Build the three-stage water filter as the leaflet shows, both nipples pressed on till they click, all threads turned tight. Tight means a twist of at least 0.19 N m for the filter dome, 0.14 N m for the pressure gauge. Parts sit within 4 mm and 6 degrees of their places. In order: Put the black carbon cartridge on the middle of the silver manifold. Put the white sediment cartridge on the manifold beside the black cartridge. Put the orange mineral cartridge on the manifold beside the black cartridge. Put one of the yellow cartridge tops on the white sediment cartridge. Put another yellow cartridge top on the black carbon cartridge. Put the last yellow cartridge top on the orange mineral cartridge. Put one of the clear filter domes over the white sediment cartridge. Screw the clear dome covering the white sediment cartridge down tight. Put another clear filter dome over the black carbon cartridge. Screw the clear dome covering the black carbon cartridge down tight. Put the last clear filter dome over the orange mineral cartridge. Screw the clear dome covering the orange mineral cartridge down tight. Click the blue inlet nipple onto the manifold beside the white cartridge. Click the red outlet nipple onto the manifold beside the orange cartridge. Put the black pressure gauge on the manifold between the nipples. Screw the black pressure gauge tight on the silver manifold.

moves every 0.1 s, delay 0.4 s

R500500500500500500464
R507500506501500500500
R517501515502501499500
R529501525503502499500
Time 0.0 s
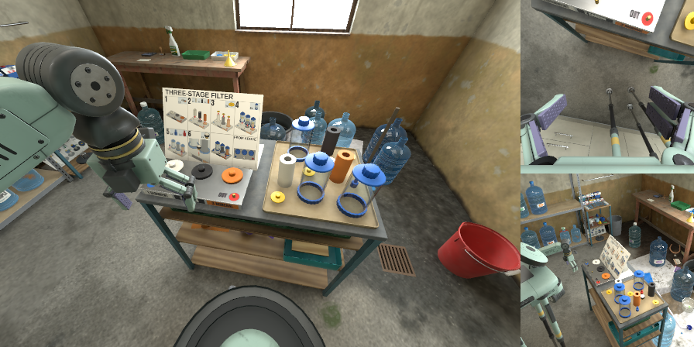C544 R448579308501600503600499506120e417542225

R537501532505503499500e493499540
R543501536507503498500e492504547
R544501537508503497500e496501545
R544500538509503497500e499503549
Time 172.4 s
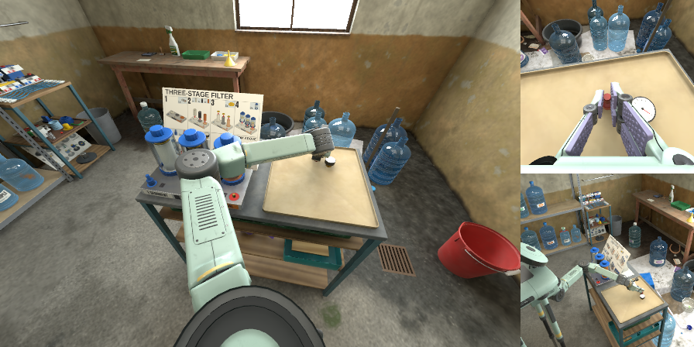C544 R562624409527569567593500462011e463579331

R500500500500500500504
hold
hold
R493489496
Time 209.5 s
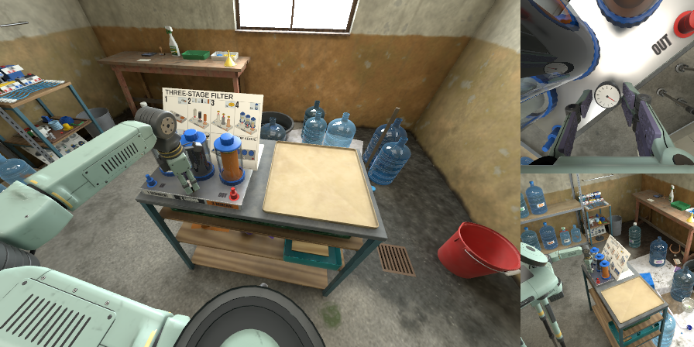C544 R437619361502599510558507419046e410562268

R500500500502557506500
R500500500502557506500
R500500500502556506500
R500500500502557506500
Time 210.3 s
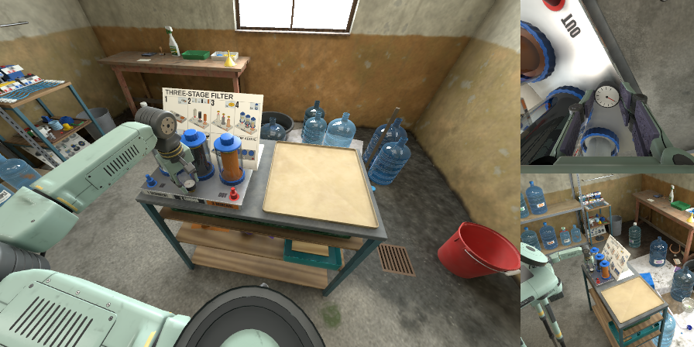C544 R437619361502599511427509432041e410566268

R500500500500519503500
R500500500501507502500
hold
hold
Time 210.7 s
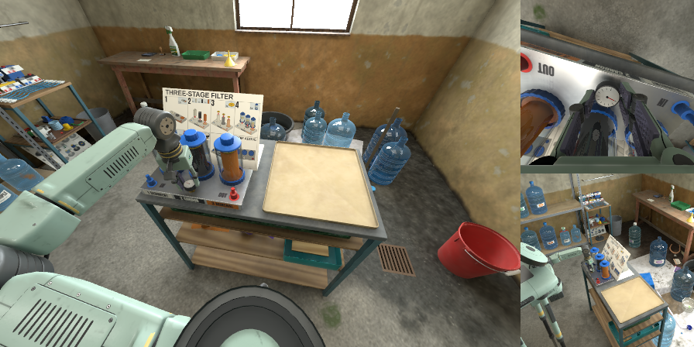C544 R437619361503599511400503498041e410568268

R500500500499489500511
R500500500499476499500
R500500500499461497500
R500500500500451495500
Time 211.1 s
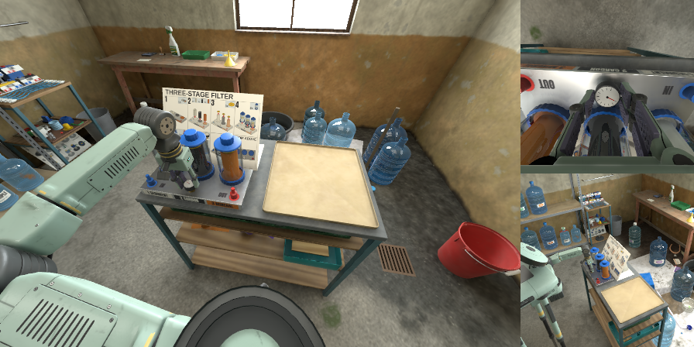C544 R437619361503599511401501515041e409570268

R500500500499444494500
R500500500499443494500
R500500501499444494500
R500500500499443494500
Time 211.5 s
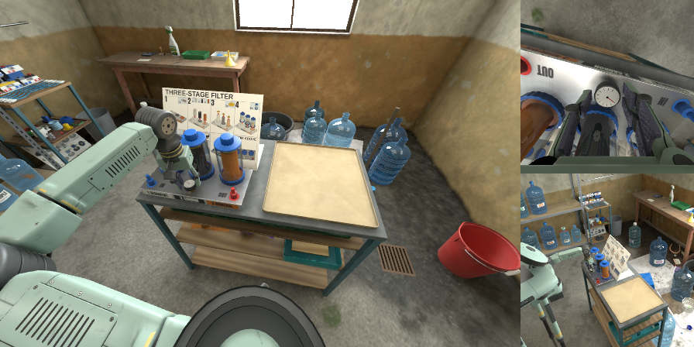C544 R437619361502599510401503486052e410568269

R500500500499443494500
R500500500499444494500
R500500500499445494500
R499500500499446494500
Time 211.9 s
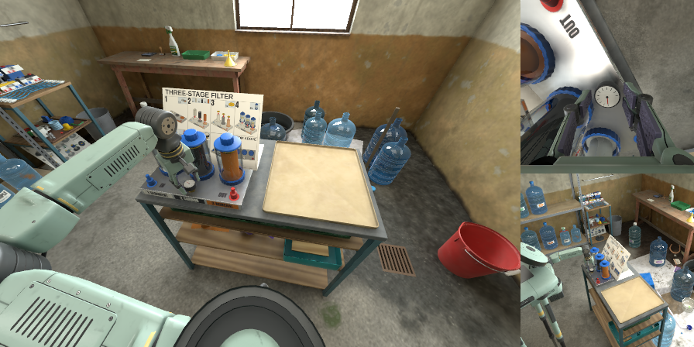C544 R437619361502599511440510420052e410566268

R500500500499454495500
R500500500499467497486
R500500500500492499500
R500500500501516502500
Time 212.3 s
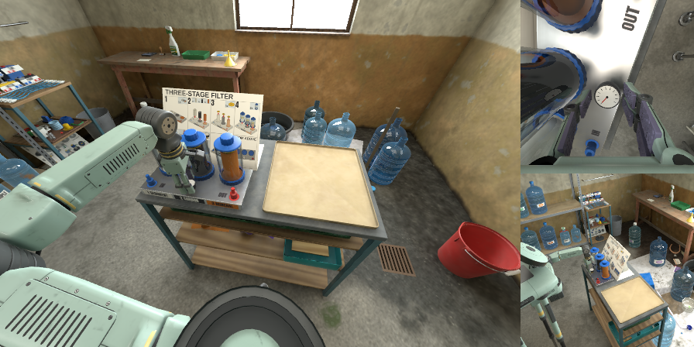C544 R437619361502599510516510402052e410563268

R500500500501537504500
R500500500501550505500
R500500500501556506500
R500500500502557506495
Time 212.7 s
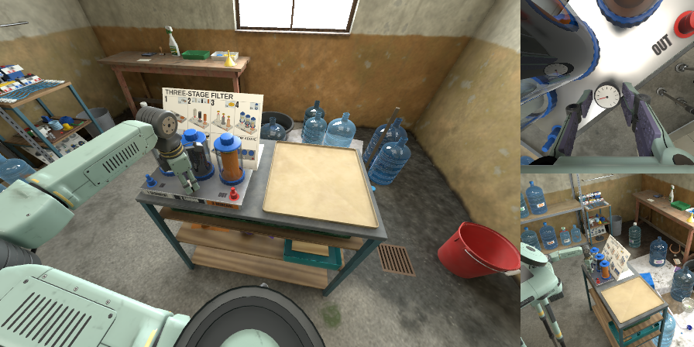C544 R437619361502599510557507418045e410562268

R500500500502557506500
R500500500502556506500
R500500500502557506500e499510501
R500500500501557506500
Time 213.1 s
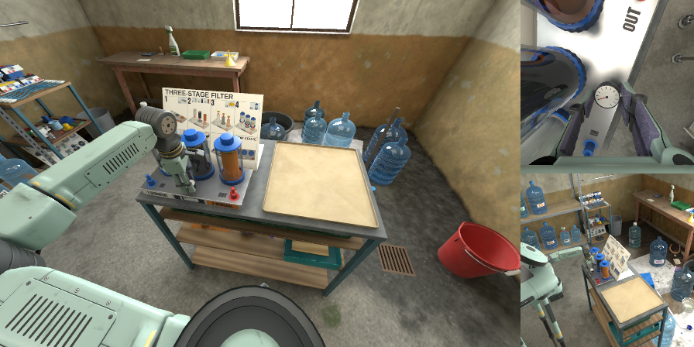C544 R437619361502600510499510400041e410564268

R500500500501556506500
R500500500501555507500
R500501500501546506500
R500501500500533505511
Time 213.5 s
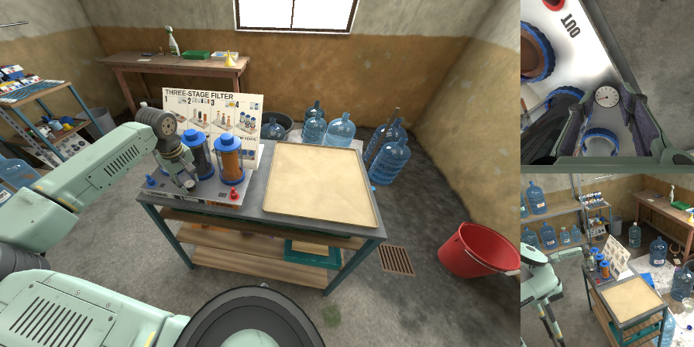C544 R437619361502599511427509432041e410567268

R500501500500509502500
R500500501500487500500
R500500500499467497500
R500500500499456496500
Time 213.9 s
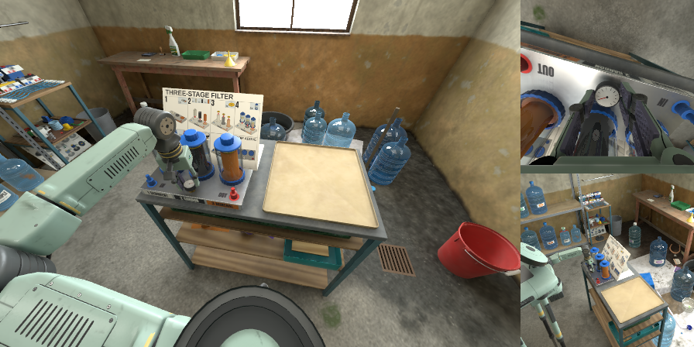C544 R437619361503599511400503499041e409569268

R500500500499451495500
R500500500499453495500
R500500500499460496500
R500500500500473497486
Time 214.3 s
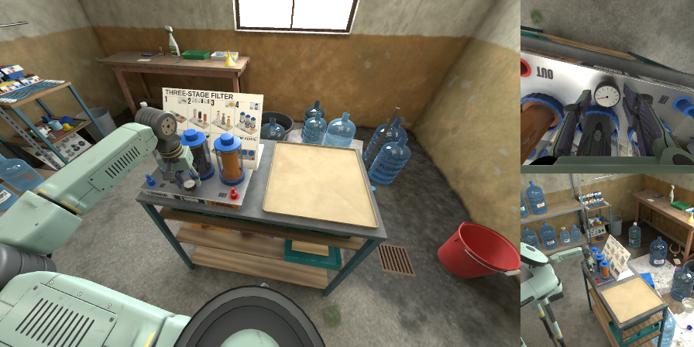C544 R437619361502599511400502497052e410569269

R500500500500494499500
R500500500500514501500
R500500500501532503500
R500500500501543505500
